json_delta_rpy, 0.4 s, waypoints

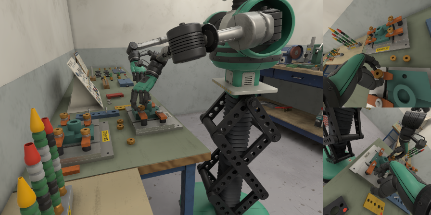R 441 -180 130, -1 1 -100, -35 94 1, 37, tips 15 21 124, 23 73 126, 6 73 125, -10 40 66, -22 39 60. L 438 78 99, 2 -1 -100, -67 -74 0, 33, tips 15 -22 125, 24 -71 126, 6 -70 125, -10 -40 66, -22 -38 59. Base. Camera 389 890 381, -5 -94 -33, -100 5 -1

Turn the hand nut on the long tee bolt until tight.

{"right": {"position": {"x": -0.1, "y": 0.2, "z": 0.4}, "thumb": {"thumb_x": 0.3, "thumb_y": 0.4, "thumb_z": 0.0}, "index": {"index_x": 0.0, "index_y": 0.1, "index_z": 0.0}, "middle": {"middle_x": 0.0, "middle_y": 0.1, "middle_z": 0.0}, "ring": {"ring_x": 0.0, "ring_y": 0.0, "ring_z": 0.2}, "little": {"little_x": 0.7, "little_y": 0.7, "little_z": -0.9}}, "left": {"position": {"x": -0.7, "y": 0.7, "z": 0.0}, "rotation": {"roll": 0.4, "pitch": 0.5, "yaw": 13.6}, "grip": 0.23, "thumb": {"thumb_x": 0.0, "thumb_y": -5.0, "thumb_z": -1.0}, "index": {"index_x": 0.0, "index_y": 7.0, "index_z": -1.0}, "middle": {"middle_x": 0.0, "middle_y": 6.0, "middle_z": 0.0}, "ring": {"ring_x": 0.0, "ring_y": -0.7, "ring_z": -0.8}, "little": {"little_x": 0.4, "little_y": -0.2, "little_z": -0.6}}, "base": {"forward": 0.0, "left": -0.1, "turn_left": 0.0}}
